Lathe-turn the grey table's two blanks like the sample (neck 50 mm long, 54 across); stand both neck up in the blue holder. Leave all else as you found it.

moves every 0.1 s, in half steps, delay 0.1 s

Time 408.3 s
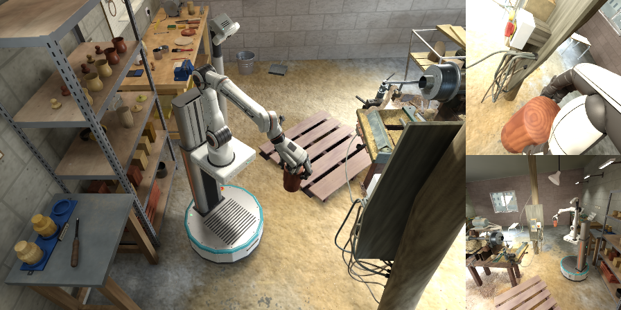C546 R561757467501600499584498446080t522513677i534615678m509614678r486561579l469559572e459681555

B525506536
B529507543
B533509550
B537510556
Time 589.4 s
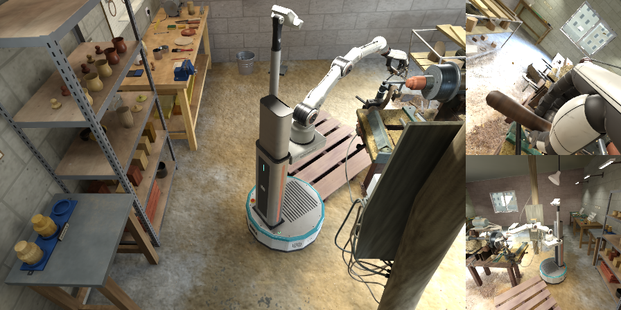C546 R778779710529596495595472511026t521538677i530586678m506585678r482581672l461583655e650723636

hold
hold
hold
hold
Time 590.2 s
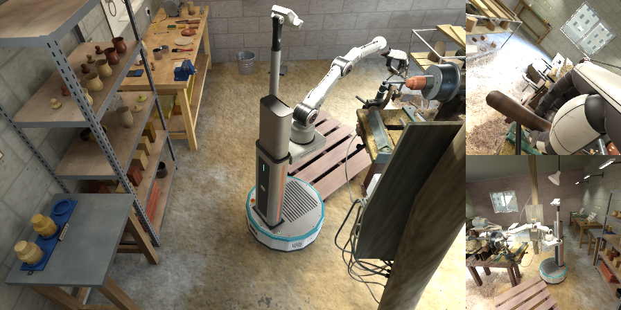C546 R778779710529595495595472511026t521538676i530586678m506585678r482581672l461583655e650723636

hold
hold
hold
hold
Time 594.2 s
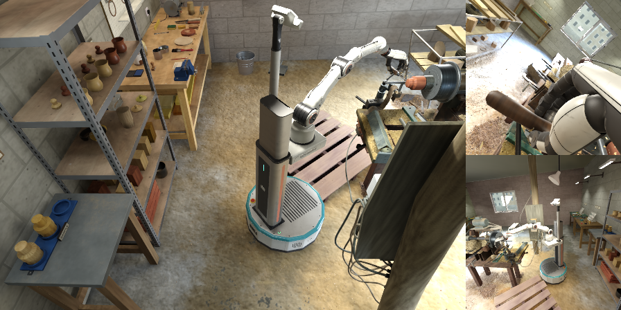C546 R778779710529595495595472511026t521538676i530586678m506585678r482581672l461583655e650722636

hold
hold
hold
hold
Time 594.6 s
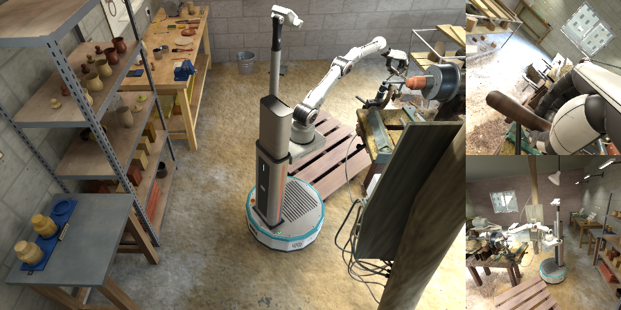C546 R778779710529595495595471511026t521538676i530586678m506585678r482581672l461583655e650722636

hold
hold
hold
hold
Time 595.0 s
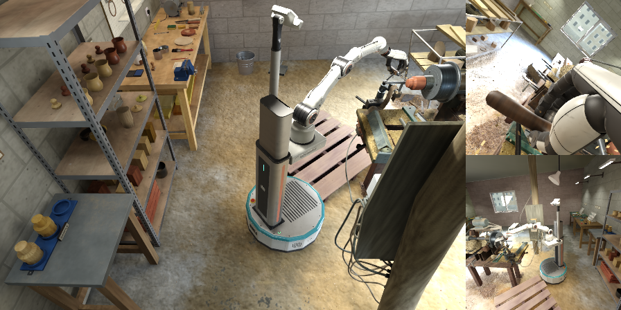C546 R778779710529595495595471511026t521538676i530586678m506585678r482581672l461583655e650722636

hold
Rt493528491i499485495m501490496r501497499
hold
R503496487498502501500
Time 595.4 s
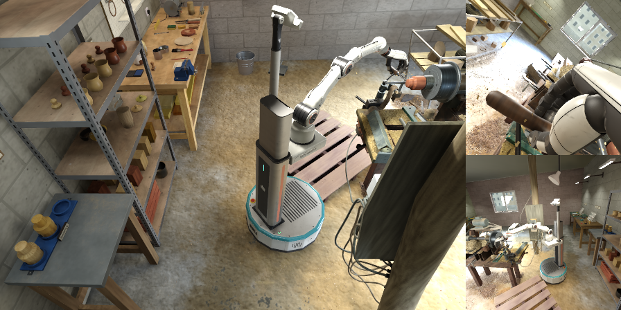C546 R778779710529595495595471511026t521538676i530586678m507585678r483581672l461583655e650722636

hold
R503498487
hold
hold
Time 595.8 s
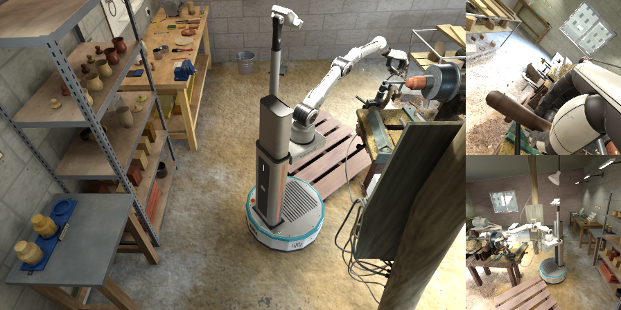C546 R778779710529596494595472510026t521538676i530586678m507585678r483581672l461583655e650723636

hold
hold
hold
hold
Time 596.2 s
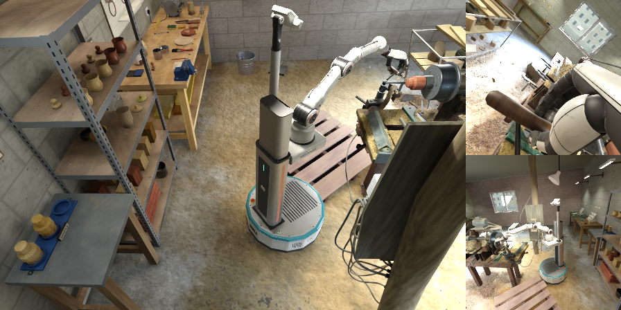C546 R778779710529596494595472510026t521538676i530586678m507585678r483581672l461583655e650723636

hold
hold
hold
hold
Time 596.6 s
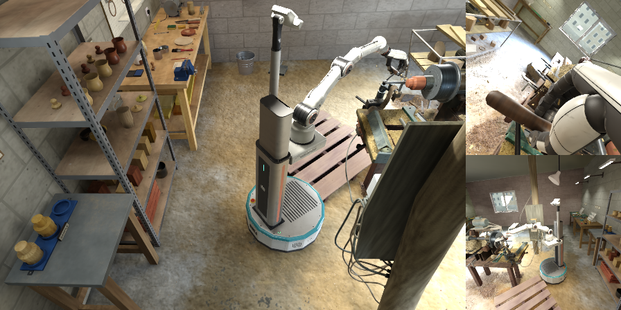C546 R778779710529596494595472510026t521538676i530586678m507585678r483581672l461583655e650723636

hold
hold
hold
hold
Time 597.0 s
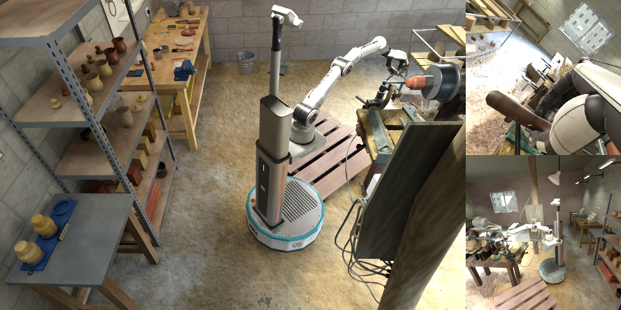C546 R778779710529596494595472510026t521538676i530586678m507585678r483581672l461583655e650723636

R500498487
hold
hold
hold
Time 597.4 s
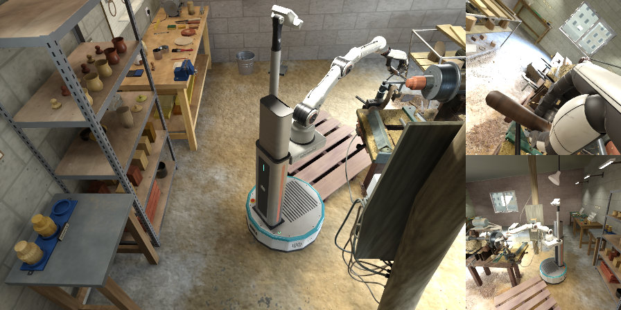C546 R778779710529596494595472510026t521538676i530586678m507585678r483581673l461583655e650723636

hold
hold
hold
Rt494527492r500498499
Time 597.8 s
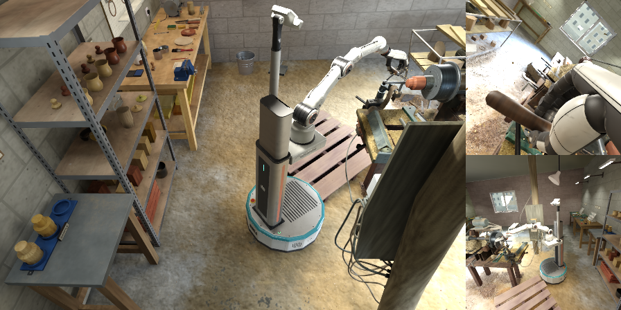C546 R778779710529596494595472510026t521538676i530586678m507585678r483582673l461583655e650723636

hold
hold
hold
hold
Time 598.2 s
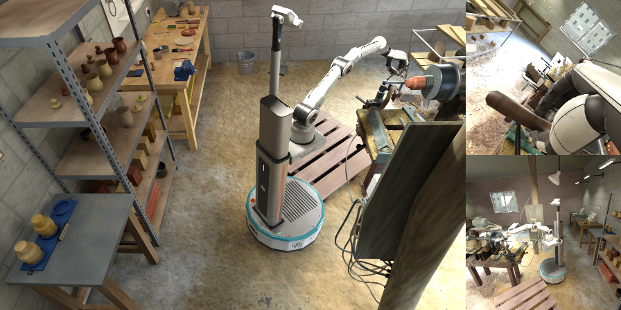C546 R778779710529596494595472510026t521538677i530586678m507585678r483582672l461583655e650723636

hold
hold
hold
hold
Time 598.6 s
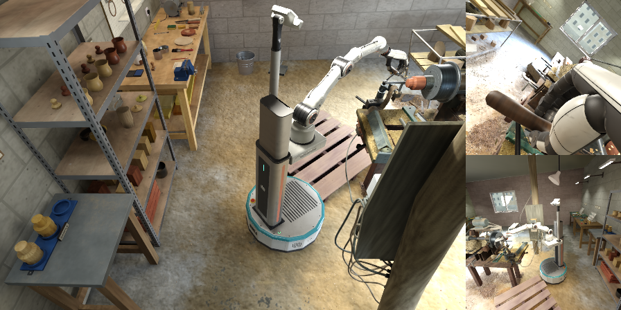C546 R778779710529596494595472510026t521538677i530586678m507585678r483582672l461583655e650723636

hold
hold
R503498487
hold
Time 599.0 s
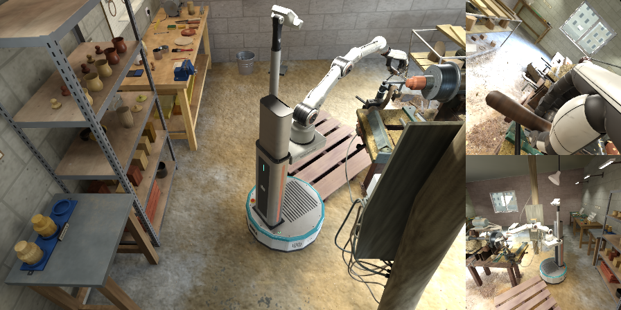C546 R778779710529596494595472510026t521538677i530586678m507585678r483582672l461583655e650723636

hold
hold
hold
hold
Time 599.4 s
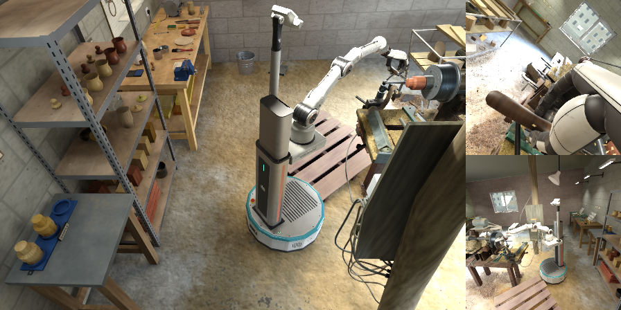C546 R778779710529596494595472510026t521538677i530586678m507585678r483582672l461583655e650723636

R502496486
hold
hold
hold
